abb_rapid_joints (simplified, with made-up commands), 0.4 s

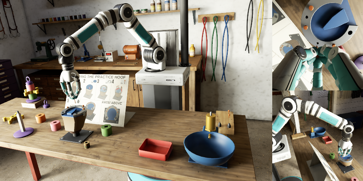R joints 31 32 86 0 63 55, 570 -310 207, 0 0 -100, 6 -100 0, 4, tips 0 -11 147, 10 -3 147, 5 8 148, -6 8 147, -10 -4 147. Torso joints 681. Base. Camera 1463 436 596, -87 -37 -33, -36 93 -9
MoveAbsJ [31.4,31.5,85.5,0.1,62.9,55.4], v10, fine, tool0;
g_MoveTo 3.5;
Set_thumb [0.0,-10.5,147.4];
Set_index [9.6,-3.3,147.2];
Set_middle [5.4,7.5,147.9];
Set_ring [-5.6,7.7,147.4];
Set_little [-9.9,-3.8,146.8];
Set_torso [680.7];
Set_base [0.0,0.0,0.0];

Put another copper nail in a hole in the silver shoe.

MoveAbsJ [31.3,31.8,85.3,0.1,62.8,55.4], v10, fine, tool0;
g_MoveTo 0.0;
Set_thumb [0.0,-0.6,142.5];
Set_index [-1.7,0.8,140.3];
Set_middle [-3.6,-4.5,139.0];
Set_ring [2.3,-2.6,139.7];
Set_little [0.2,-0.8,140.8];
Set_base [-0.1,0.2,0.0];
